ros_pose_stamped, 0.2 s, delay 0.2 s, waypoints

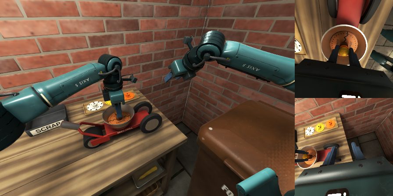R 517 -298 262, 68 7 -73, 10 -99 0, 48. L 519 -48 142, 0 1 -100, -100 -5 0, 30. Base. Camera 112 -31 482, 77 -29 -57, -35 -94 0
right_pose: {position: {x: 0.5174, y: -0.2978, z: 0.2620}, orientation: {x: -0.929, y: -0.048, z: -0.367, w: 0.018}}
right_gripper: {position: 0.0480}
left_pose: {position: {x: 0.5189, y: -0.0483, z: 0.1416}, orientation: {x: -0.725, y: 0.689, z: 0.004, w: 0.004}}
left_gripper: {position: 0.0304}
base: {forward: 0.0000, left: 0.0000, turn_left: 0.000}

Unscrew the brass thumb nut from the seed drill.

right_pose: {position: {x: 0.5172, y: -0.2980, z: 0.2621}, orientation: {x: -0.928, y: -0.047, z: -0.368, w: 0.020}}
left_pose: {position: {x: 0.5190, y: -0.0476, z: 0.1412}, orientation: {x: -0.951, y: 0.308, z: -0.006, w: 0.008}}
left_gripper: {position: 0.0000}
base: {forward: -0.0003, left: -0.0002, turn_left: 0.000}
